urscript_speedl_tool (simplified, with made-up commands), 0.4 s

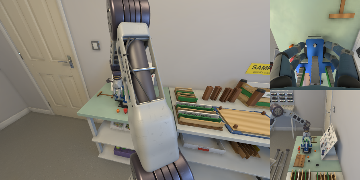R -124 436 636, 0 100 0, 19 0 98, 54, tips 18 -35 147, 18 35 146, -18 36 147, -18 -35 146. Base. Head -52 31. Camera 511, 0 51 86, 100 0 0

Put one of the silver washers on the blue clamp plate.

speedl(in_tool([0.000, -0.001, -0.072, 0.00, 0.00, 0.00]), a=5)
rq_move(147)
set_thumb([0.000, 0.000, 0.000])
set_index([0.000, 0.000, 0.000])
set_middle([0.000, 0.000, 0.000])
set_ring([0.000, 0.000, 0.000])
set_base([0.000, 0.000, 0.000])
set_head([0.00, 0.00])
